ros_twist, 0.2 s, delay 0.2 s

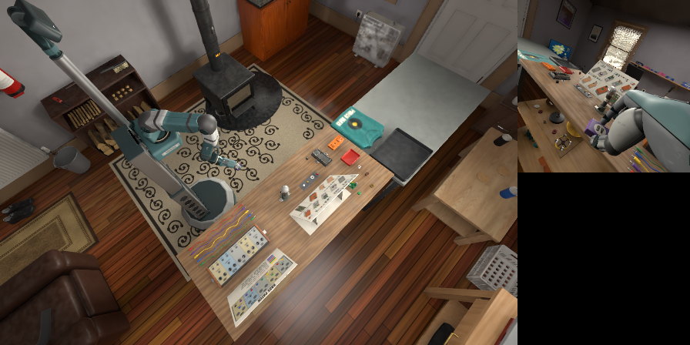R 331 -303 177, 37 -16 -92, 37 -88 30, 11, tips 15 29 124, 15 65 126, 6 45 63. Base. Camera 84 -991 1551, 22 37 -90, 77 -63 -7

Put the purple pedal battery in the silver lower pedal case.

twist: {linear: {x: 0.000, y: 0.000, z: 0.000}, angular: {x: 0.00, y: 0.00, z: 0.00}}
gripper: {position: 0.000}
thumb: {thumb_x: 0.000, thumb_y: 0.000, thumb_z: 0.000}
index: {index_x: 0.000, index_y: 0.000, index_z: 0.000}
middle: {middle_x: 0.000, middle_y: 0.000, middle_z: 0.000}
cmd_vel: {linear: {x: 0.326, y: -0.002}, angular: {z: -0.07}}
